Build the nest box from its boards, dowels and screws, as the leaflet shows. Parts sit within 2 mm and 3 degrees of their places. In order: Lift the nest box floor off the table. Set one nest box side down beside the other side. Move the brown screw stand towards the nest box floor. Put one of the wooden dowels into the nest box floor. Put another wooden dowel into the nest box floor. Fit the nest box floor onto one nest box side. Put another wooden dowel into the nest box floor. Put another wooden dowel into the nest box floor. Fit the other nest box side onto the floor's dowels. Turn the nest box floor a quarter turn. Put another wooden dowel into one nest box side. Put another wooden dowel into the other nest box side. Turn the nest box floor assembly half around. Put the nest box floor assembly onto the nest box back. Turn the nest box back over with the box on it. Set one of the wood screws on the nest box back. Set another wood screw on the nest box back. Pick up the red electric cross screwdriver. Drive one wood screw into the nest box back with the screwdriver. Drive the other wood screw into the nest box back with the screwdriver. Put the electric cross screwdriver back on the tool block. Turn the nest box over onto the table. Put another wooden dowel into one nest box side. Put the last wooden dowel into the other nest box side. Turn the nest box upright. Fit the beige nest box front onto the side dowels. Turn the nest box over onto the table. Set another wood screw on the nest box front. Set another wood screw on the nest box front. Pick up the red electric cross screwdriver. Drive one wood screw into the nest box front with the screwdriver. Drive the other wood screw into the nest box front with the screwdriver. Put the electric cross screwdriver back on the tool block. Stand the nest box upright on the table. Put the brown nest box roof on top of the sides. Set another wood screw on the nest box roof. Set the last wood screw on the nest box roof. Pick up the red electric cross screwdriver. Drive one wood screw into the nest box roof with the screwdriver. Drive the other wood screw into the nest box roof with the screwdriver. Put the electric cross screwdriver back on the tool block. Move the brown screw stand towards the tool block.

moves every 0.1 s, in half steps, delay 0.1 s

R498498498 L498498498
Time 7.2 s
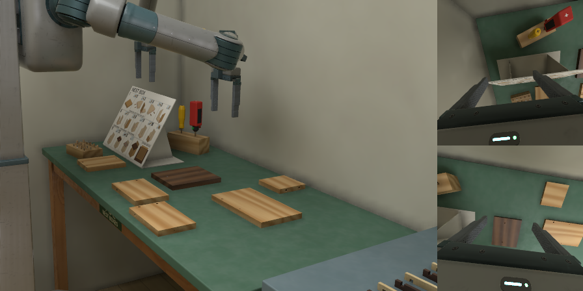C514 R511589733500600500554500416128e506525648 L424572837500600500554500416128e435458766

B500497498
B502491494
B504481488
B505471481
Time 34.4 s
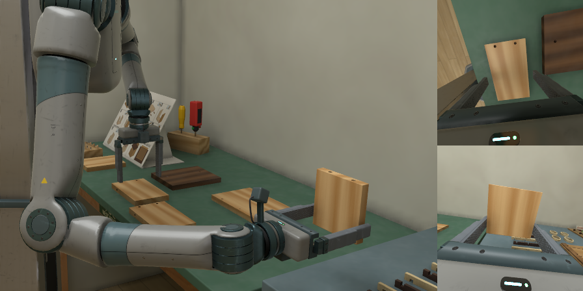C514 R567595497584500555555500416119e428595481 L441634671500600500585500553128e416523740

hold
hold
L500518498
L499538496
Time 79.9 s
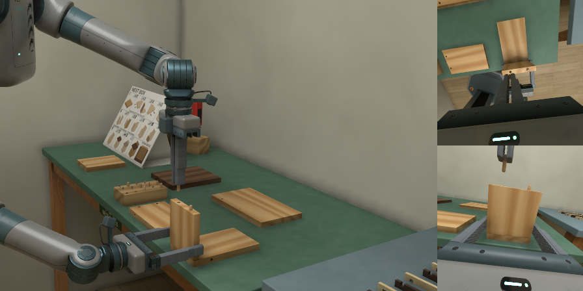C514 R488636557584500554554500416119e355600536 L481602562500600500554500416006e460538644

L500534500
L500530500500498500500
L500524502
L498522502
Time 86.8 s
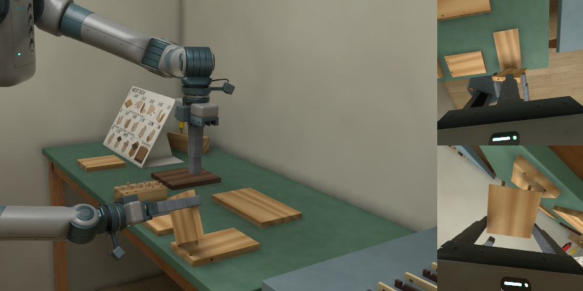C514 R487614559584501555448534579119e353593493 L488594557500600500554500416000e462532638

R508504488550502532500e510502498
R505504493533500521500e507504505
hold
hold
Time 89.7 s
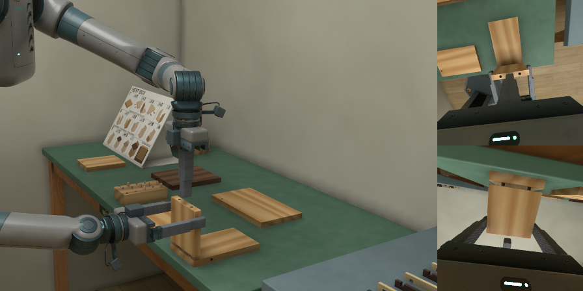C514 R489618558584500555445500584119e354595497 L485607555500600500553500415000e459538636

L498542500
R496506501 L498540502
R496508501 L498534502
R497508503 L498536502
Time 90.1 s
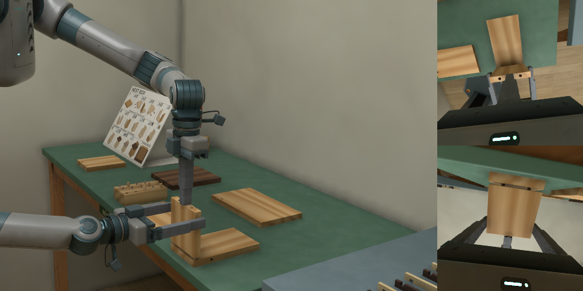C514 R489619557584500555445500584119e354595498 L485612555500600500553500415000e458540635

L498546502
L498552502
L498550502
L499548504
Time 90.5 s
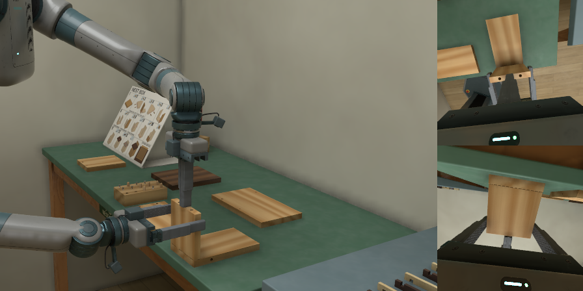C514 R489620557584500555445500584119e354595499 L485613555500600500553500415000e457541635

hold
hold
L499522504
L499494504e505494511
L495470507e510484516
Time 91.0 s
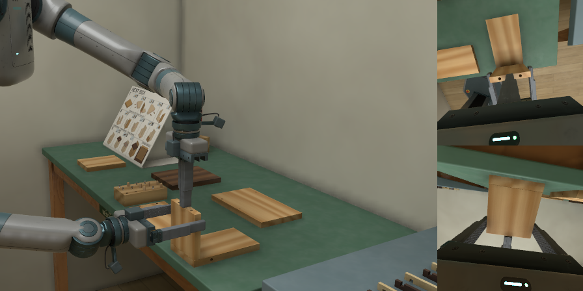C514 R489620557584500555445500584119e354595498 L485613555500600500553500415000e457541635

L491446516e514476526
L476434540e516478552
L462442570498500500513e512488581
L446462606e505502616
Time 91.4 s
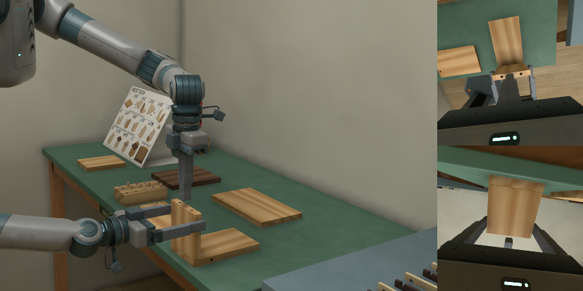C514 R489620557584501555445500584119e353595498 L484606558500600500553500415000e460538642

L435478631500500500507e494512639
L427492649e482518651
L422502657e471518656
R498498500 L421510659e459518659
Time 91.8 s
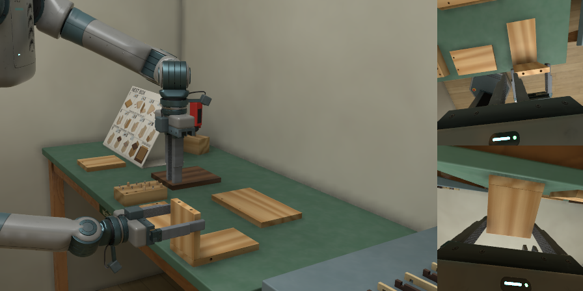C514 R488620558584501554446500584119e353595498 L476603575501600499553499415020e459540659

L420514657e451514656
L420520657e440512655
L420524657e430508655
L420528657e419504653
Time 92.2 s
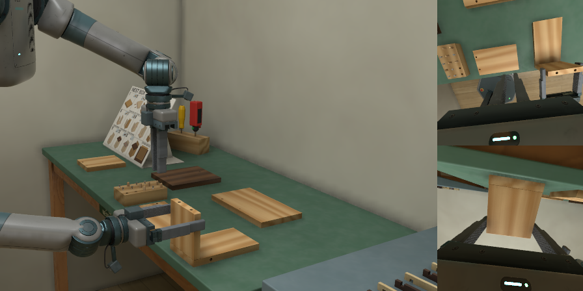C514 R488620558584501555445500584119e353595498 L462605604501600499553499415020e449543691

L420530657e409498651
L422532655e399492647
L421538653e390486641
L423544650e380480635
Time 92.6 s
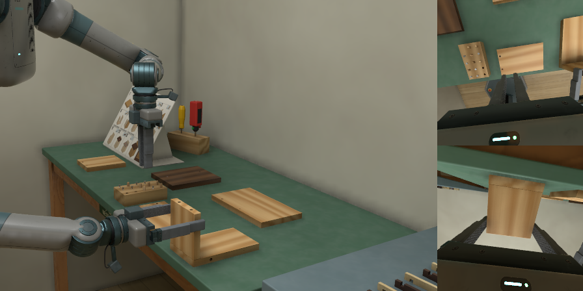C514 R488620558584501555445500584119e353595498 L451610626501600499553499415020e438543710

L424548648e372474627
L429558641e371472613
L434566627e379474592
L451574593e411488559
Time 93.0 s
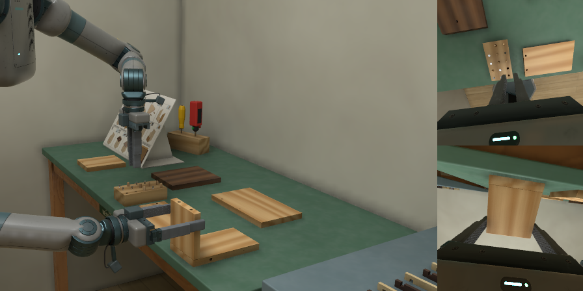C514 R488620558584501554446500584119e353595498 L438619652500600500553499415020e412538735

L470572558
L485554526
hold
hold
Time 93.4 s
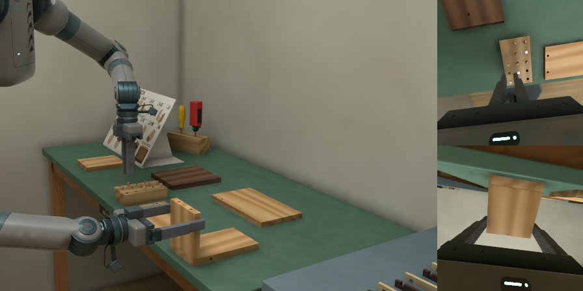C514 R488620558584501555445500584119e354595498 L433630662500600500553500415020e405538739

hold
hold
hold
hold
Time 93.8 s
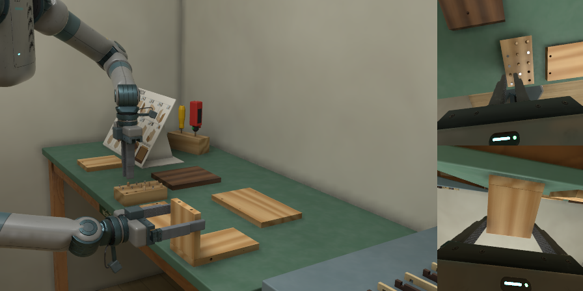C514 R488620558584501555445500584119e354595498 L433630662500600500553500415020e405539739

L499498496
hold
L499498496
hold
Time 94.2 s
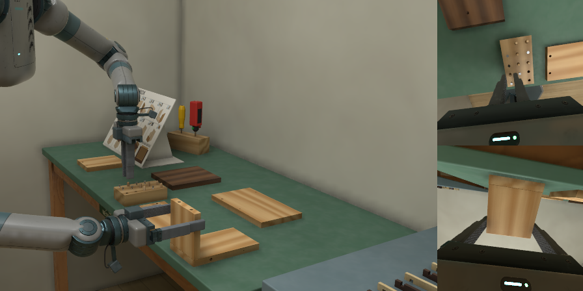C514 R488620558584501555445500584119e354595498 L433630662500600500553500415020e405539738

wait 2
L498512498
L498526498
L496536499
L498534498
